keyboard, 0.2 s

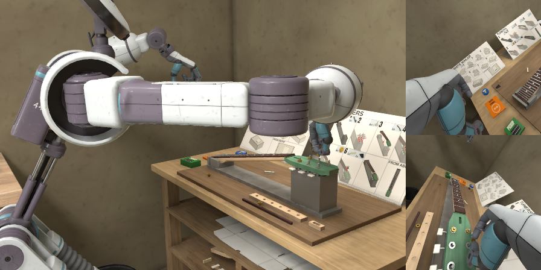R 361 378 1287, 0 100 0, -8 0 100, 0, tips 24 42 133, 27 70 136, 9 54 82. L -81 215 1881, 1 100 0, -94 0 -35, 42, tips 22 -16 147, 21 -101 148, 9 -55 93. Base. Camera 566, -1 23 97, 100 4 0

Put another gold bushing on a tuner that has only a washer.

-
